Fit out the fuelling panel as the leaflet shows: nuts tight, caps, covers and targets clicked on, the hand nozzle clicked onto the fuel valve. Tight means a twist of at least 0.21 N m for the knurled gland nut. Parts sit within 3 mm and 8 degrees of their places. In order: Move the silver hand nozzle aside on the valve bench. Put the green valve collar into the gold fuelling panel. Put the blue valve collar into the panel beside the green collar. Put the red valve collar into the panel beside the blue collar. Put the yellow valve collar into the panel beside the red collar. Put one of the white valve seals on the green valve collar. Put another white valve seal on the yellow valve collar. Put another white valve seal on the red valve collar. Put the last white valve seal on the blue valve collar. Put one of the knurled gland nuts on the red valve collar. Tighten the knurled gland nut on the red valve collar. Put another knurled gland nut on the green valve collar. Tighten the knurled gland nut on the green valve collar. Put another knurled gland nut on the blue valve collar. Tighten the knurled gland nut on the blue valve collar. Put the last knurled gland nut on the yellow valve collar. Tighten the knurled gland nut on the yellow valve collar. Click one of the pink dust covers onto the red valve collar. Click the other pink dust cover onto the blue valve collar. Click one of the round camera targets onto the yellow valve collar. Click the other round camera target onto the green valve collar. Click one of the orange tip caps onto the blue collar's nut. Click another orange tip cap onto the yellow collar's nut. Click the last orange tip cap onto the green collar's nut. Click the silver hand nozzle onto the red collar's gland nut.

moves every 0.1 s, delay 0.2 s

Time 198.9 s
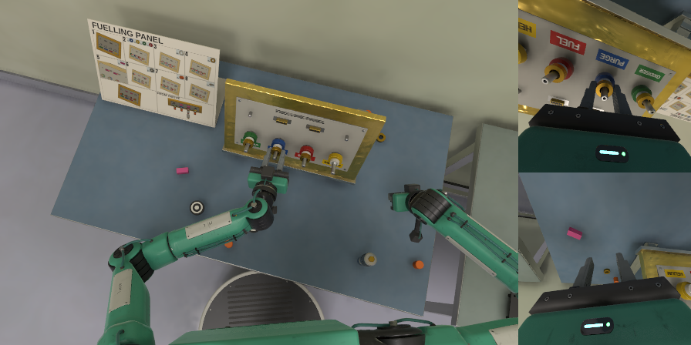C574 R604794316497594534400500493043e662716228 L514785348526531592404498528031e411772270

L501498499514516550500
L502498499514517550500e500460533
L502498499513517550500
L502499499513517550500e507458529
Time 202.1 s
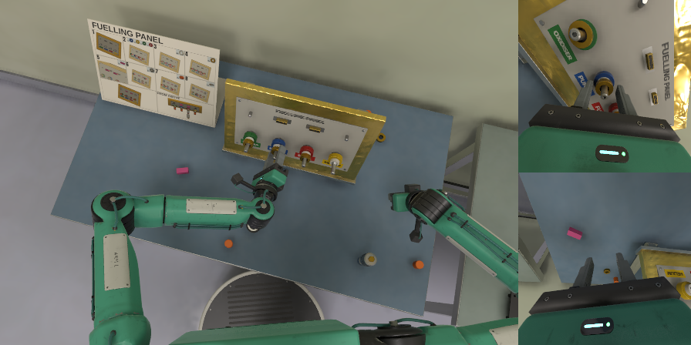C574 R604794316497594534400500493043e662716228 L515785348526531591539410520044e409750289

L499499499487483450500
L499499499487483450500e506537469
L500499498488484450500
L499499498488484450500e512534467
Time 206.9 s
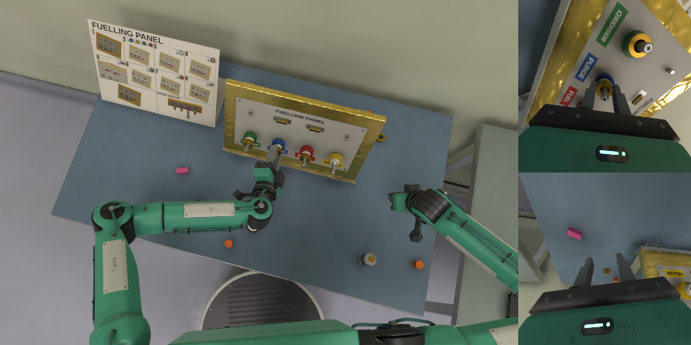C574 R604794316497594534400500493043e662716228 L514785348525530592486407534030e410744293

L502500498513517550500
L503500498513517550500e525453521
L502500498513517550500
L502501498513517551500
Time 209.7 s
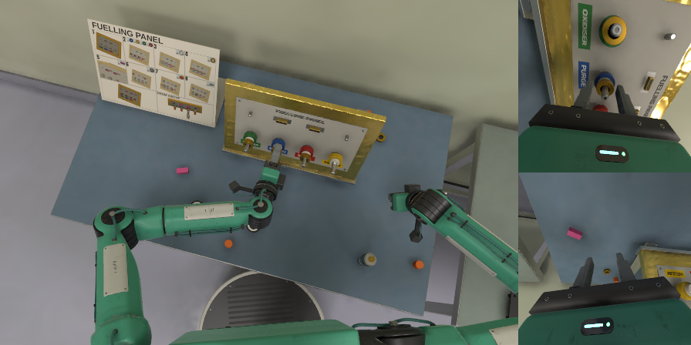C574 R604794316497594534400500493043e662716228 L515785348525531592492406534044e409759282

L499499499487484450500e509535468
L499499498487484450500
L499499498487483450500e517533466
L499499498488483451500
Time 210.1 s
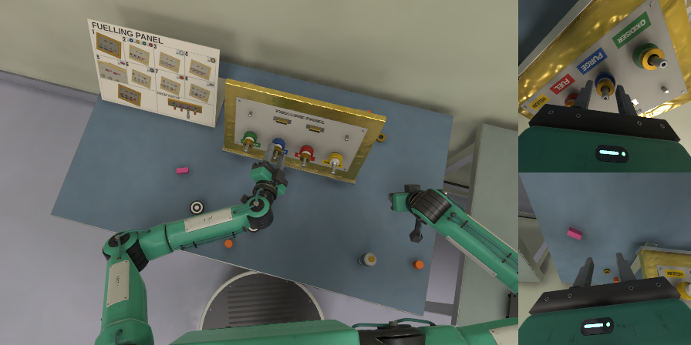C574 R604794316497594534400500493043e662716228 L515785349526531591425447539044e412775268

L500499499488483451500
L500499499487484450500e527527463
L500499499487484450500
L499499498487484450500e535521462
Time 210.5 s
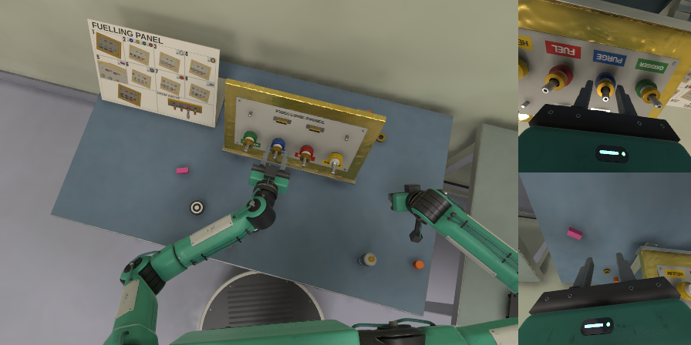C574 R604794316497594534400500493043e662716228 L515785349525531592404520520044e422788252

L499499498487483451500
L499498498487483451500e544515462
L500499499488483451500
L500499499488483450500e550505464
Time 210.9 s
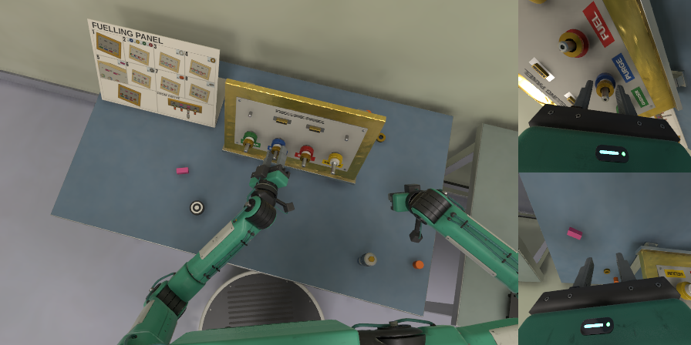C574 R604794316497594534400500493043e662717228 L515785349525532591442581488044e439796235

L499499498487484450500e548500468
L499499498487484451500e531499481
L499499499487483451500e511499495
L499499500488484454500e501500502
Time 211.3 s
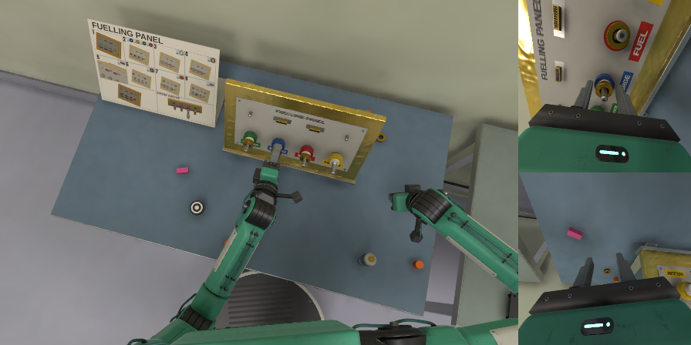C574 R605794316497594534400500493043e662717228 L515785348526531591516592464044e456797222

L499499500493490471500e500500502
L499499499497497489500
hold
hold
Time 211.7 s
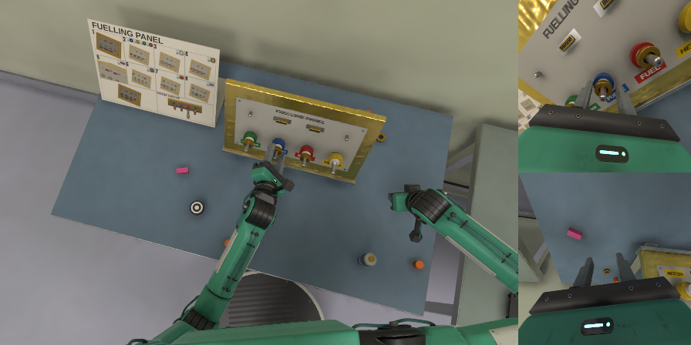C574 R604794316497594534400500493043e662717228 L515785349526531591559570459044e456797222

L499499499501500501460
L499499499501500500460
L499499498500500500460
hold
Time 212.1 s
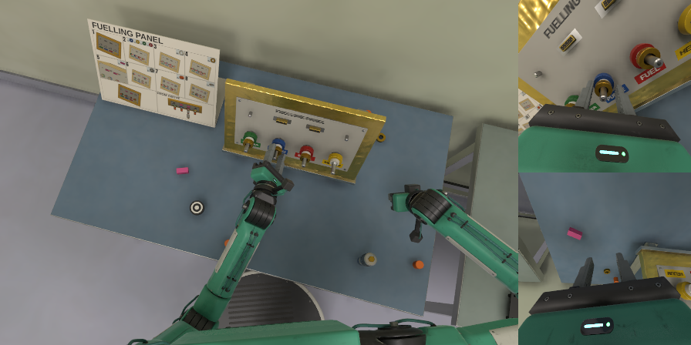C574 R604794316497594534400500493043e662717228 L515785349526531592559570460030e456797222

L500500498501501503500
L500500498505506519500
L500500498510512537500e461499528
L500500498513516547500
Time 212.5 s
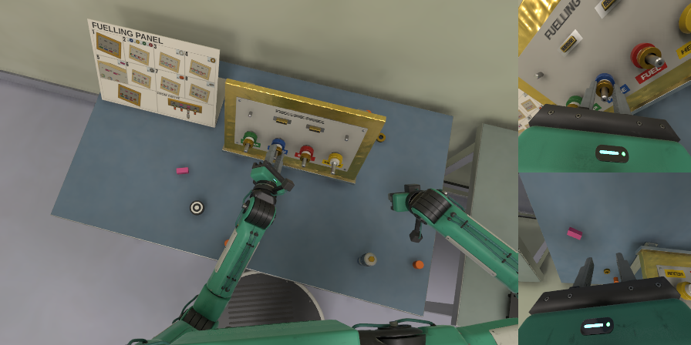C574 R604794316497594534400500493043e662717228 L515785349526531592549577460030e453798224

L500500498512516548500e452491540
L500499499512516547500
L500499499513516548500e460483541
L500499499513516548500
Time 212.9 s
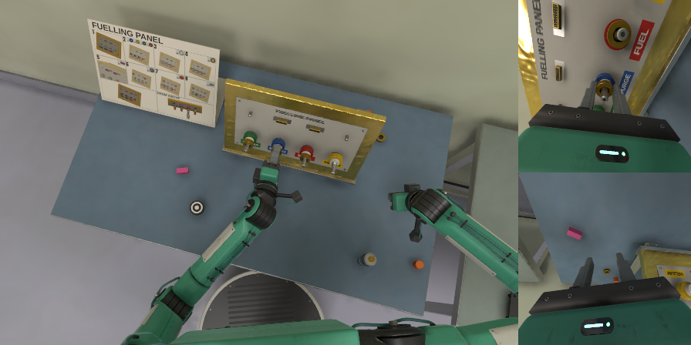C574 R604794316497594534400500493043e662717228 L515785349525531592479594474030e434794239

L500499499513516548500e467477540
L500498499513517547500
L500498499513517547500e474471539
L500498499513516547500
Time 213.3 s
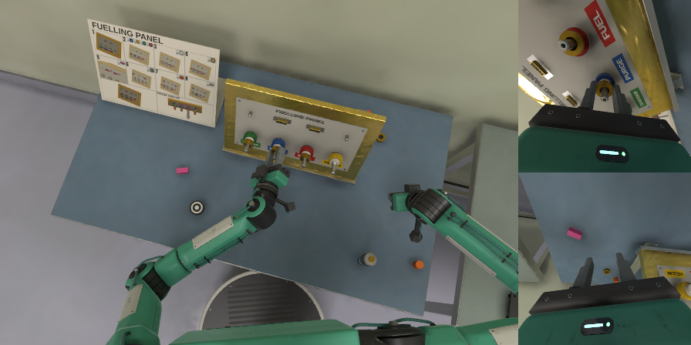C574 R604794316497594534400500493043e662716228 L515785349525531592419558502030e420785256

L500498499513517547500e482468537
L500498499513516547500
L501498499513516547500e490465535
L501498499513516547500
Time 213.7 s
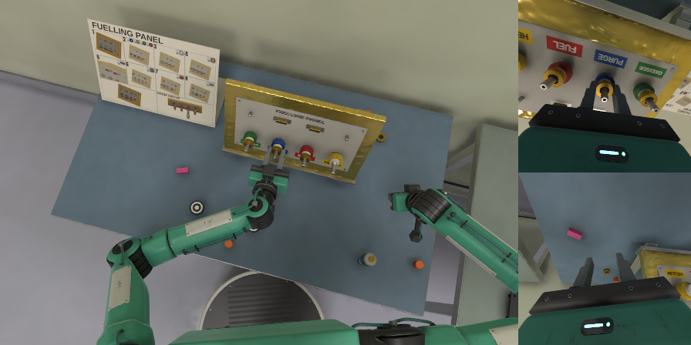C574 R604794316497594534400500493043e662716228 L515786349525531592405490529030e412772270

L501498499513516548500e496462532
L501498499513516548500
L502498499513516547500e502461530
L502498498513516547500
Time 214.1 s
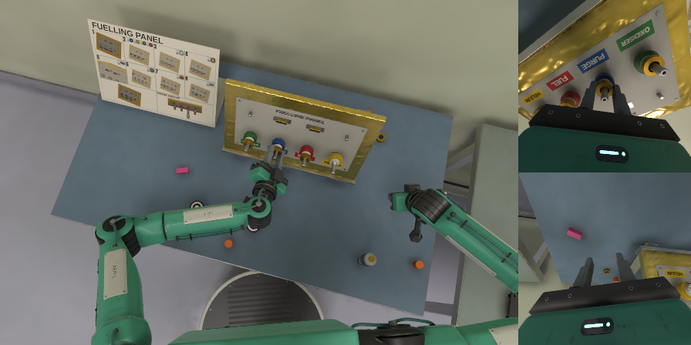C574 R604794316497594534400500493043e662716228 L514786349525531592445427539030e409757284

L502498498512516547500e508459527
L502499498512516547500
L502499498512516546500e514458523
L502499498510514538500
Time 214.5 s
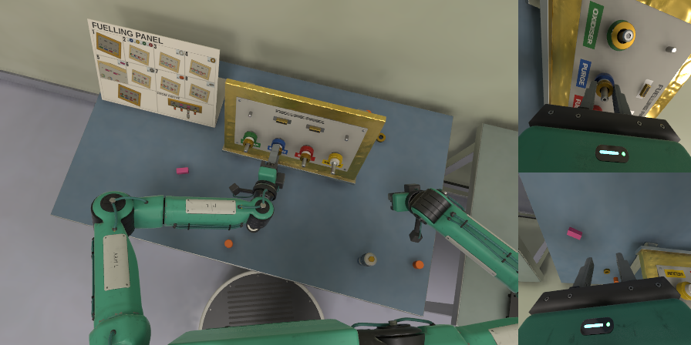C574 R604794316497594534400500493043e662716228 L514785349525530592515405527030e411740295

L502499498508511530500
L502500498507509526500e513476511
L501500498506508524500
L500499499505507521500
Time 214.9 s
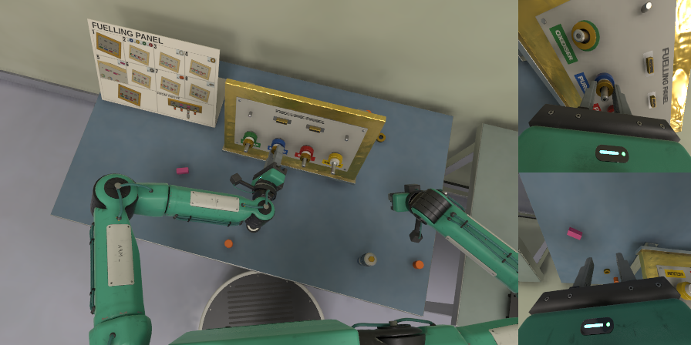C574 R604794316497594534400500493043e662716228 L515785349526530592560421509031e416727301

L500498499505506517500
L500498499503504511500
L500498499
hold
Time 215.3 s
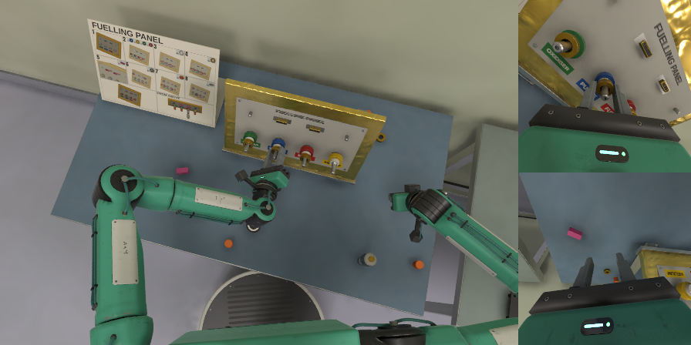C574 R604794316497594534400500493043e662716228 L515786349526531591578438499031e420721303

hold
hold
L500498499501500499513
hold
hold
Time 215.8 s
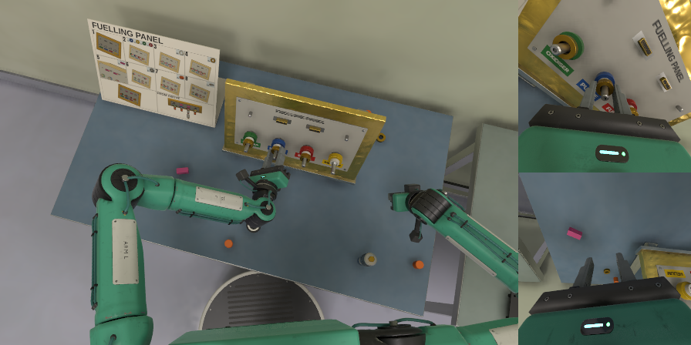C574 R604794316497594534400500493043e662716228 L515786349526531591579439499032e420721303

hold
R499499501 L498499496
R500502510497503500500 L495495485499499499500e497498500
R500506521495505501500 L491491473498499497500e491497499
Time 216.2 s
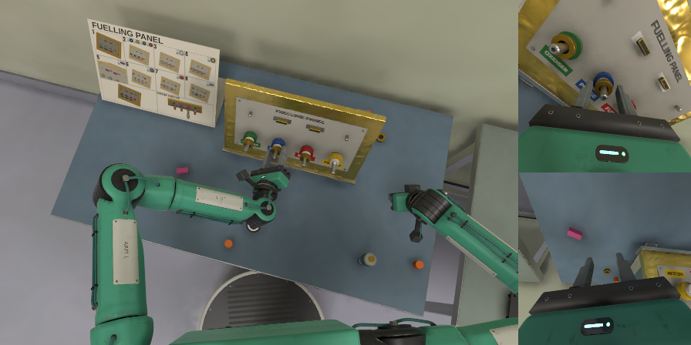C574 R604794316497594534400500493043e662717228 L515785349526530592578438498044e420721303

R499510534493506502500 L485490468496498491500e481502495
R499512543492507501503 L480493471493496486500
R499513548492508501500 L475498478492494484500
R499513548492508500503 L473501485492494484500
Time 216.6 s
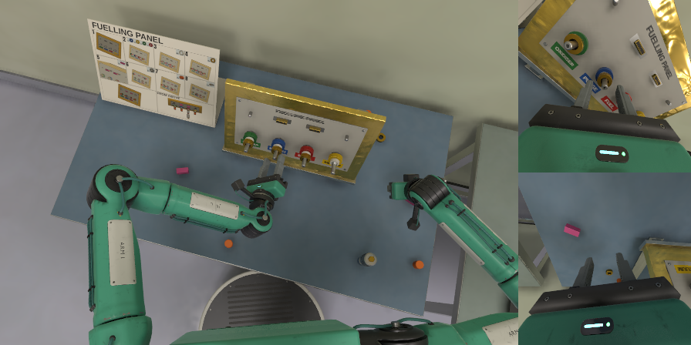C574 R605797328497597526400497500043e654740237 L511782338526533591573431503044e412722301

R500512548492508500500 L473502488492494484500
R500512547493508500500 L473502489491494484500e466506483
R501513547493508499500 L472502489491494484500e466504482
R502513547493507499500 L472502490492494484500e466504480
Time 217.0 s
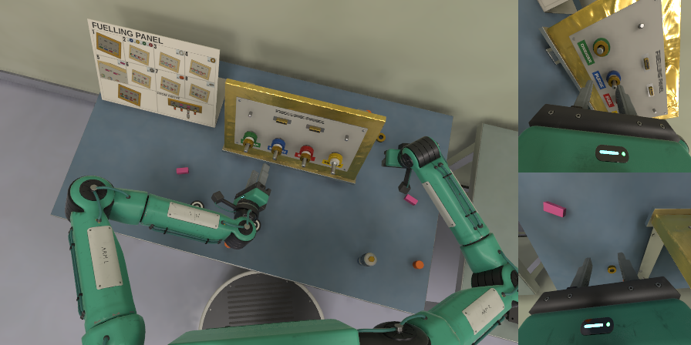C574 R605803349498599513401497512049e639753257 L500783332527538588553418519044e397726294

R502517544494507499500 L472503490492493484500
R501521538495507499500 L472502490492493484500
R501524522497505498500 L472502489491493485500
R501523507499502498500 L472502489491493485500
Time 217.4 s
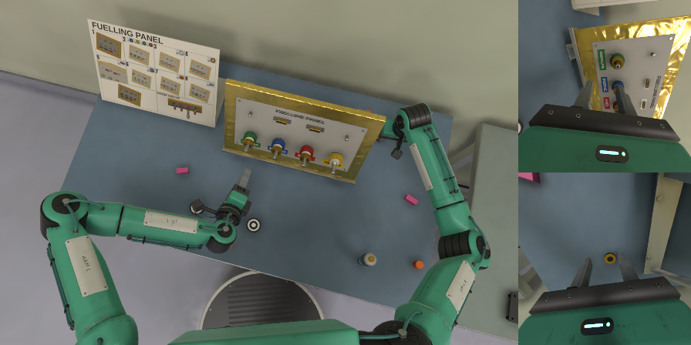C574 R606811368499600502403498523049e622755277 L488784328528543586530411535044e383729285

R502515498500501499500 L472502488492492485500e471500474
L473502488492492485500e471497474
L473502489491492485500
L472503490491492485500
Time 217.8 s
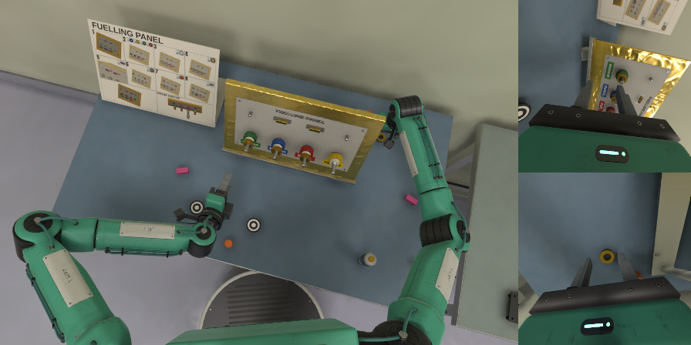C574 R606819372500600500403500526049e618756280 L476785324528548583506413549044e370729274

L471503490491492486500
L471502489491491486500
L472502489491491486500
L472502489491491486500e481490471
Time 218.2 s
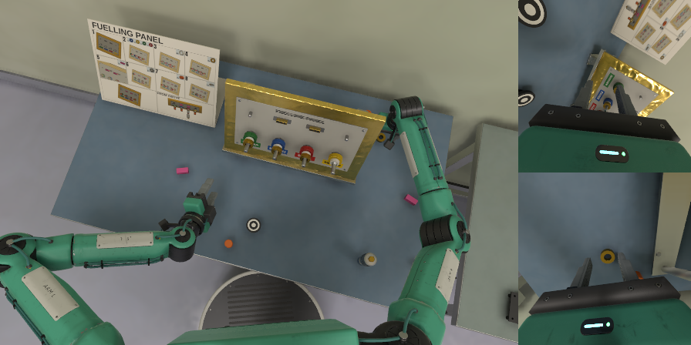C574 R606819372500600500403500526049e618756280 L464787320529553579481422560044e359728260

L472502489491490486500e481488472
L472502489491490487500
L471503489491490487500
L471502489491490487500
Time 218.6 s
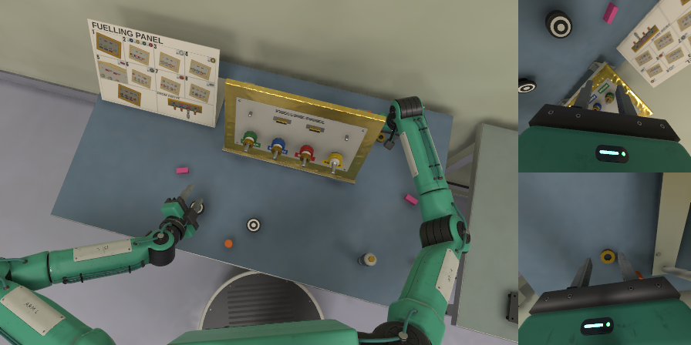C574 R606819372500600500403500526049e618756280 L452788316529558576457437565044e350723247

L472502489491490487500
L472503489491490487500
L471503489491489487500
L471502489491489488500
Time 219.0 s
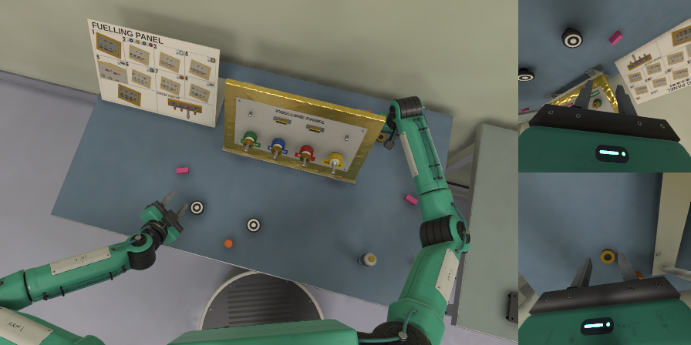C574 R606819372500600500403500526049e618756280 L439789311530563572436457564044e344718233

L472502489491489488500
L472502489491489488500
L473502490491488488500
L476502491491489489500
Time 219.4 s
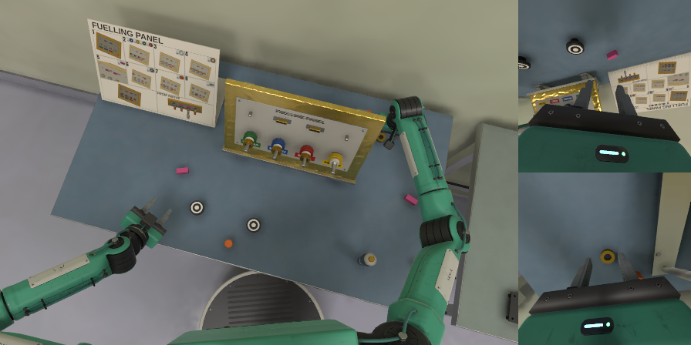C574 R606819372500600500403500526049e618756280 L427791307530567568420479557044e341712220

L484502493492491491500
L492501496495493494500
L498500498497496497500
L500499499499499499500
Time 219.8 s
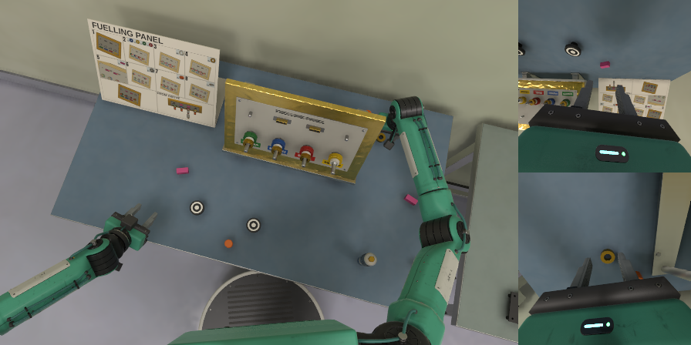C574 R606819372500600500403500526049e618756280 L418792304531570564411498545044e340709214

hold
hold
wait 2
R501499499 L501500499
hold
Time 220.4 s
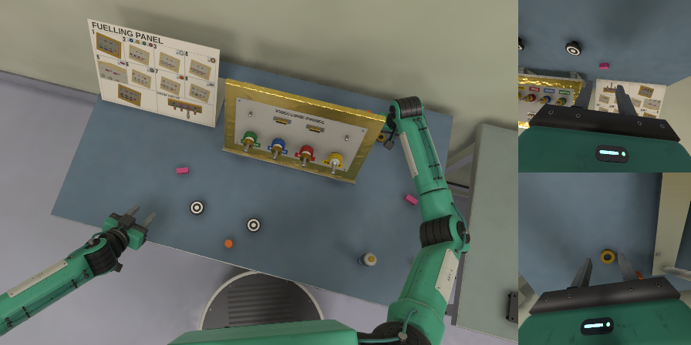C574 R606819372500600500403500526049e618756280 L418792304531571564410500543044e340708214

R501499499
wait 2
R499505503
R498512507
R498516506
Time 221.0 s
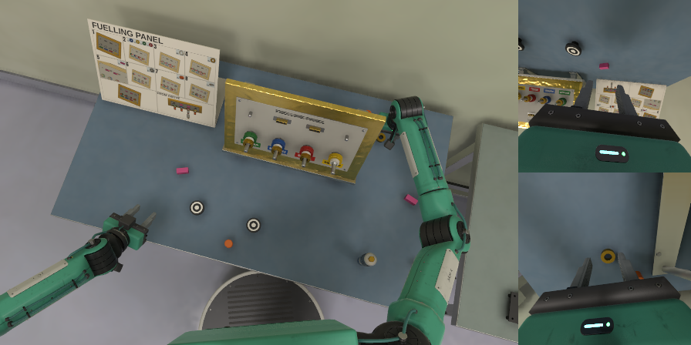C574 R606819372500600500403500526049e617756280 L418792304531571564410500543044e340709214

R499515503
R500511499
R501507498 L501499498
R500504498
